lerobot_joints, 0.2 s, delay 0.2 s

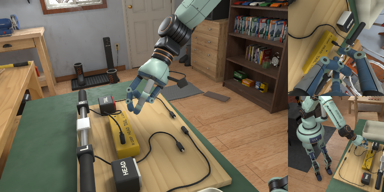R joints -12 36 94 70 34 -94, 591 264 136, 31 62 -72, 56 49 66, 26, tips 0 28 102, 15 9 147, -15 9 147. Torso joints 288. Base. Camera 383 753 440, 32 -84 -45, -95 -31 -8
{"j1.pos": -11.7, "j2.pos": 35.7, "j3.pos": 94.4, "j4.pos": 70.4, "j5.pos": 33.7, "j6.pos": -93.7, "grip.pos": 18, "thumb_x.pos": 0.0, "thumb_y.pos": 27.9, "thumb_z.pos": 102.1, "index_x.pos": 15.5, "index_y.pos": 8.7, "index_z.pos": 146.6, "middle_x.pos": -15.0, "middle_y.pos": 8.6, "middle_z.pos": 146.6, "t1.pos": 288.0, "forward.pos": 0.0, "left.pos": 0.0, "turn_left.pos": 0.0}

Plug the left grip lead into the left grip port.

{"j1.pos": -12.1, "j2.pos": 33.7, "j3.pos": 90.6, "j4.pos": 46.8, "j5.pos": 38.8, "j6.pos": -49.1, "grip.pos": 18, "thumb_x.pos": 0.0, "thumb_y.pos": 27.9, "thumb_z.pos": 102.0, "index_x.pos": 15.4, "index_y.pos": 8.2, "index_z.pos": 145.8, "middle_x.pos": -15.5, "middle_y.pos": 8.4, "middle_z.pos": 146.6, "t1.pos": 288.0, "forward.pos": 0.0, "left.pos": 0.1, "turn_left.pos": 0.0}
